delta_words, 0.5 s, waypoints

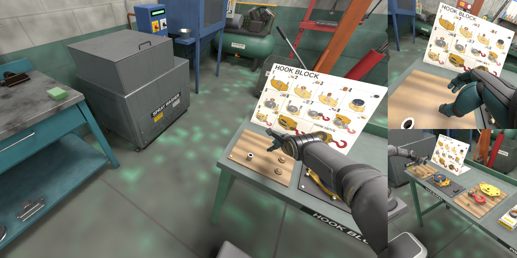R 304 487 408, -28 90 33, 76 0 65, 35, tips 12 16 105, 20 64 105, 5 64 105. Base. Camera 571, 0 70 72, 100 0 0

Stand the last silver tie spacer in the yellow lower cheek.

R left 73 down 30 tipaway 2 cw 10 tipleft 1 open 1t500500500i500500500m500500500 B500500500
